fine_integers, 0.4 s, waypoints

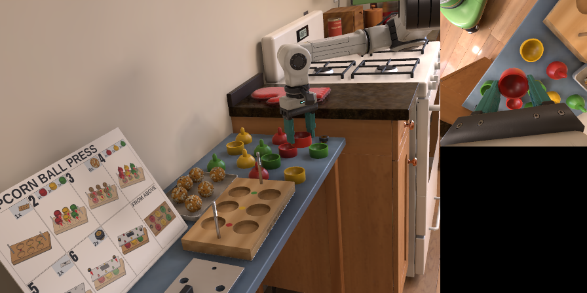R 653 -178 106, 1 0 -100, 74 67 0, 57. Base. Camera 388 1077 598, 36 -86 -36, -93 -33 -14
65262,-17783,10629,12678,28675,-6,5682,0,0,0

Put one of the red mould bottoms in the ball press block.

67913,-10811,16799,12663,28706,-5,4683,0,-3,0
